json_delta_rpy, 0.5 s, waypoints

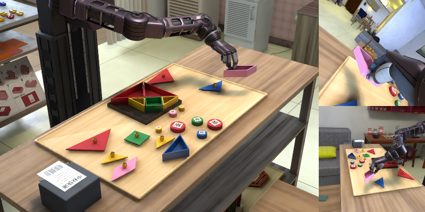R 647 122 106, 27 -5 -96, 95 -15 28, 0, tips 12 37 104, 20 46 105, 5 46 105, -8 34 48, -18 35 43. Base. Camera 1355 -1255 838, -52 69 -51, 80 60 -1

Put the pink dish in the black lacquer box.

{"arm": {"position": {"x": -1.1, "y": -2.0, "z": 1.2}, "rotation": {"roll": 0.1, "pitch": -0.2, "yaw": 0.0}, "thumb": {"thumb_x": 7.1, "thumb_y": 36.7, "thumb_z": -25.8}, "index": {"index_x": -4.3, "index_y": -18.6, "index_z": -10.2}, "middle": {"middle_x": -1.9, "middle_y": -20.9, "middle_z": -13.2}, "ring": {"ring_x": -0.1, "ring_y": 0.1, "ring_z": -0.3}, "little": {"little_x": 0.6, "little_y": -0.9, "little_z": 0.6}}, "base": {"forward": -20.2, "left": -83.8, "turn_left": 11.8}}
